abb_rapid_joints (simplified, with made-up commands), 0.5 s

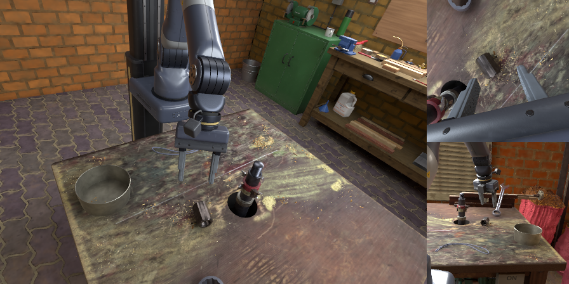R joints 24 37 82 -7 41 -161, 556 -237 129, 28 -21 -94, -61 -79 0, 59. Torso joints 514. Camera 822 -488 529, -54 57 -62, 62 77 16
MoveAbsJ [23.7,36.9,82.2,-7.2,41.3,-161.2], v10, fine, tool0;
g_MoveTo 58.8;
Set_torso [514.1];

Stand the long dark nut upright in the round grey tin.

MoveAbsJ [24.6,39.2,94.8,-10.5,8.0,-166.0], v150, fine, tool0;
g_MoveTo 70.3;
